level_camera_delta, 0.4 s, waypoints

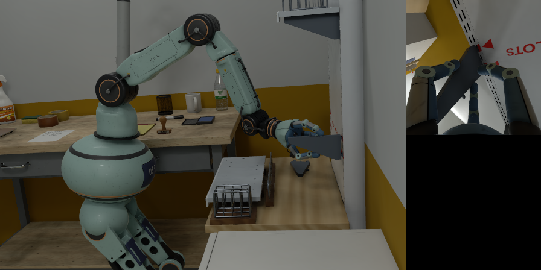R 314 388 1429, 69 16 -71, 51 -80 32, 43, tips 0 -37 146, 15 8 141, -30 18 146. Base. Camera 1337, -2 23 97, 100 9 0

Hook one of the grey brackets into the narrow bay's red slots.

R506503500500500500485t500514496i501500500m511482494 B500500500
